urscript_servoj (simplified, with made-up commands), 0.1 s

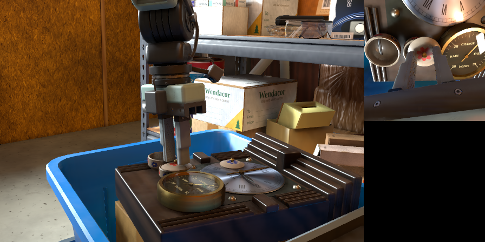R joints -32 53 -5 86 -2 45 30, 731 131 662, 0 -12 -99, 0 -99 12, 26. Torso joints 492. Camera 330 -342 877, 64 73 -24, 76 -65 2
servoj([-0.5569, 0.9234, -0.0931, 1.4935, -0.0418, 0.7802, 0.5288])
rq_move(195)
set_torso([0.492])

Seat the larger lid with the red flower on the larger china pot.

rq_move(255)
